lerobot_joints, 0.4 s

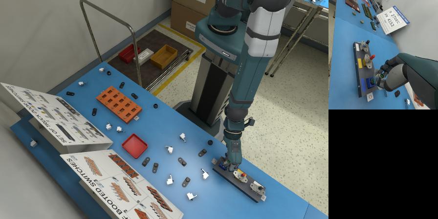R joints -45 53 110 -22 -4, 444 404 87, 6 0 -100, 66 75 5, 15, tips 15 32 124, 24 62 125, 7 62 124. Torso joints 857. Base. Camera 812 384 870, -38 -37 -85, -72 69 2
{"j1.pos": -45.2, "j2.pos": 52.5, "j3.pos": 109.9, "j4.pos": -22.1, "j5.pos": -3.9, "grip.pos": 16, "thumb_x.pos": 15.5, "thumb_y.pos": 31.9, "thumb_z.pos": 123.8, "index_x.pos": 24.4, "index_y.pos": 62.2, "index_z.pos": 125.3, "middle_x.pos": 6.5, "middle_y.pos": 61.7, "middle_z.pos": 124.4, "t1.pos": 856.8, "forward.pos": 0.0, "left.pos": 0.0, "turn_left.pos": 0.0}

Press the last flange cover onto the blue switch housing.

{"j1.pos": -45.2, "j2.pos": 57.3, "j3.pos": 107.5, "j4.pos": -24.5, "j5.pos": -3.9, "grip.pos": 1, "thumb_x.pos": 17.4, "thumb_y.pos": 53.9, "thumb_z.pos": 114.8, "index_x.pos": 21.9, "index_y.pos": 49.7, "index_z.pos": 121.1, "middle_x.pos": 5.9, "middle_y.pos": 50.8, "middle_z.pos": 119.0, "t1.pos": 856.8, "forward.pos": 0.2, "left.pos": 0.0, "turn_left.pos": 0.0}
